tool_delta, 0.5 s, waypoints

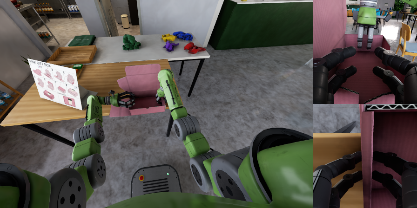R 52 639 502, -1 100 7, -99 0 -15, 11, tips 18 -9 145, 18 18 144, -18 18 144, -18 -9 145. L -166 574 468, 99 8 14, 14 -1 -99, 28, tips 19 22 147, 18 -22 146, -18 -22 147, -18 22 147. Base. Camera 1468, 0 80 59, 100 0 0

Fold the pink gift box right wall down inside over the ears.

R500504500500500500504t500496502i500499503m500499503r500496502 L491503501500501499499t500500499i500502500m500498500r500503500 B500500500
